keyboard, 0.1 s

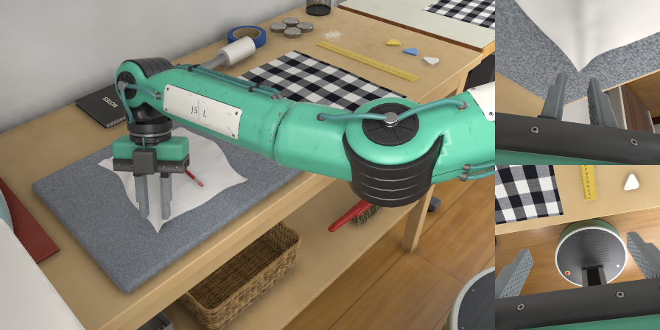R 368 312 1001, 0 100 0, 73 0 69, 110. L -171 535 536, -4 93 -37, 100 0 -9, 25. Camera 590, -2 64 77, 100 4 0

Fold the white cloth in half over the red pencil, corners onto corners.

L> f2 w1
